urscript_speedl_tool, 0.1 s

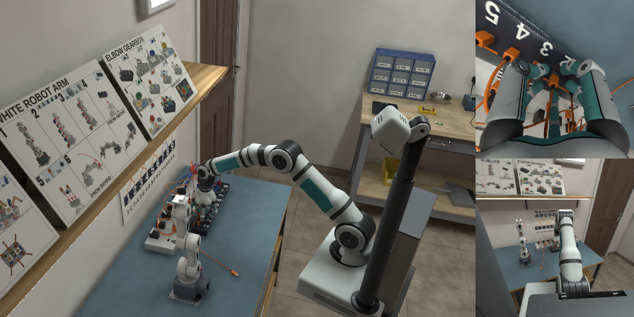R -102 1221 1460, -8 100 3, -57 -2 -82, 42, tips 0 -29 147, 27 -9 146, 17 22 146, -19 24 147, -28 -8 146. Base. Camera 1289, 3 53 85, 100 -5 0

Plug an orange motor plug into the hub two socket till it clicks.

speedl(in_tool([-0.002, 0.000, -0.005, 0.00, 0.02, -0.03]), a=5)
rq_move(188)
set_thumb([0.000, 0.000, 0.000])
set_index([0.000, 0.000, 0.000])
set_middle([0.000, 0.000, 0.000])
set_ring([0.000, 0.000, 0.000])
set_little([0.000, 0.000, 0.000])
set_base([0.000, 0.000, 0.00])
